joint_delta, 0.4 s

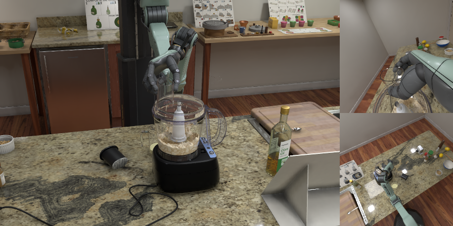R joints 11 46 104 -40 -95 88, 755 -267 383, 80 -20 -57, -24 -97 0, 49, tips 19 23 148, 31 91 150, 9 92 151, -13 51 67. Torso joints 669. Base. Camera 1835 -788 873, -80 40 -44, 44 90 1

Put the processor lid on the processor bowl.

R480507478436480538485t504532491i498483497m498482494r500500500 B500500500
